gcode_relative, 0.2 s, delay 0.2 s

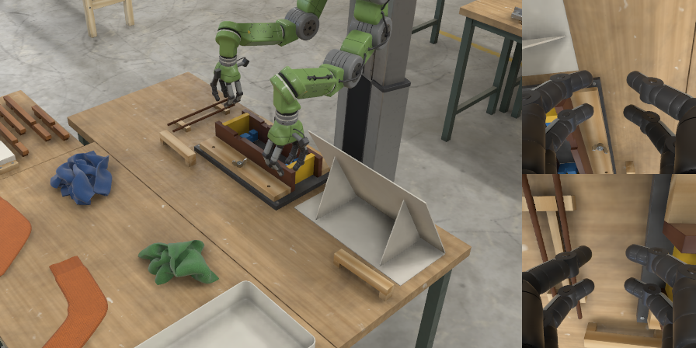R 378 -167 113, 3 -9 -100, -28 96 -9, 30, tips 18 -23 146, 18 23 146, -18 23 146, -18 -23 146. L 443 405 221, 0 0 -100, 99 11 0, 30, tips 19 23 146, 18 -23 146, -18 -23 147, -18 23 146. Base. Camera 1128 1676 1273, -35 -72 -60, -90 43 1

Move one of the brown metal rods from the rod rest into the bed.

T1 G91 G1 X20.0 Y-18.0 Z-13.7 A1.7 B0.7 C0.0 S30.3
